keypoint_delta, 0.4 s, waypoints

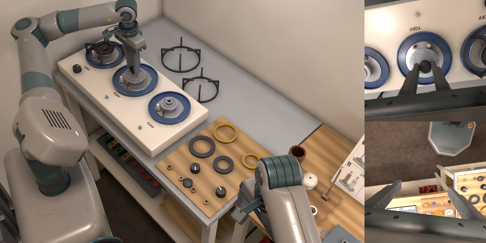R 174 861 378, 0 100 0, -44 0 90, 128. L -189 1014 1125, 0 100 0, -67 0 74, 33. Base. Camera 1135, 0 77 64, 100 0 0

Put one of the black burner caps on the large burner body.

R500500500500500500500500500 L501499498523501476479501525 B500500500
